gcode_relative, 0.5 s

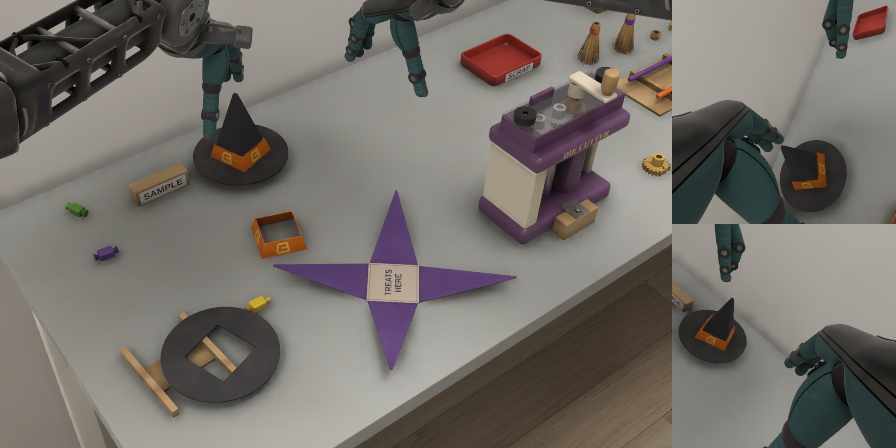R 221 -137 170, 1 0 -100, 94 34 1, 96, tips 15 -12 123, 21 106 124, 4 106 125, -13 107 122. L 248 78 172, 0 0 -100, -82 57 0, 96, tips 15 12 123, 21 -106 124, 4 -106 125, -13 -107 122. Base. Camera -629 336 826, 65 -31 -69, -43 -90 0

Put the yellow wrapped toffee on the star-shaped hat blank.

T2 G91 G1 X0.0 Y0.0 Z0.0 A0.0 B0.0 C0.0 S71.6
T2 M100 (index) -5.5 0.0 0.0
T2 M100 (middle) 2.1 60.3 -47.3
T2 M100 (ring) 3.2 67.4 -52.3
